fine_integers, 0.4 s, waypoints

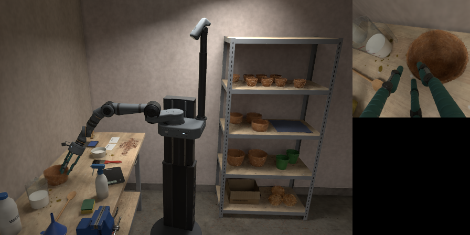R 432 -655 95, 54 -32 -78, -32 -93 16, 43. Base. Camera 1707 477 1006, -91 -25 -33, -27 96 0
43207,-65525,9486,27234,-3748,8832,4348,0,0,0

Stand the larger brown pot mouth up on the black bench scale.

44179,-66154,5965,27152,-3324,8753,3213,9,-21,9
